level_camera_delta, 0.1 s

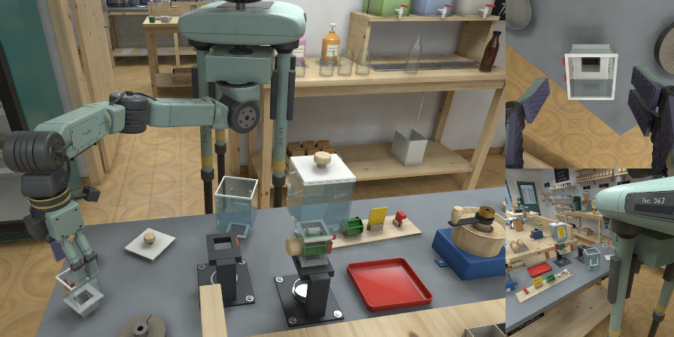R -346 511 527, 0 100 0, 81 0 -58, 84. Base. Camera 637, 1 49 87, 100 -1 0

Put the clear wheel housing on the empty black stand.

R501503500500500500500 B500500500
